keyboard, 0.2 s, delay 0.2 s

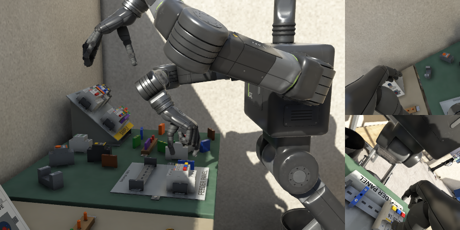R 37 341 956, -2 99 -12, 99 0 -16, 34, tips 15 13 124, 15 80 125, 6 44 73, -10 41 64, -22 40 57. L -160 70 897, 0 100 0, 100 0 5, 96, tips 15 12 123, 21 -106 124, 4 -106 125, -13 -107 122, -28 -104 102. Base. Camera 458, 0 23 97, 100 -1 0

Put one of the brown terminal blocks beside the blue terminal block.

R> i1 x1 ring 0 -1 0
